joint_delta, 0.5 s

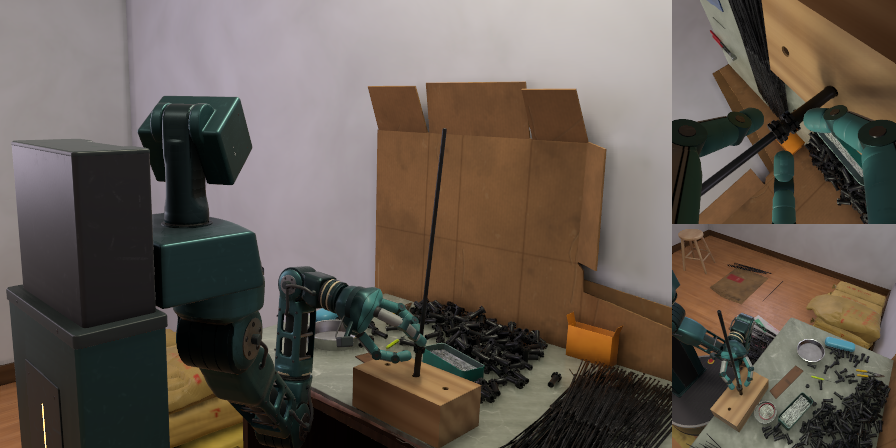R joints -27 36 135 -105 -98 -124, 459 -57 868, 60 -61 -52, 41 79 -46, 39, tips 0 -28 153, 24 14 152, -24 14 153. Torso joints 326. Camera -410 -768 1303, 67 71 -19, 73 -68 2

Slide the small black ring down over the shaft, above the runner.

R458509512455500478521t500490500i510505500m491505500
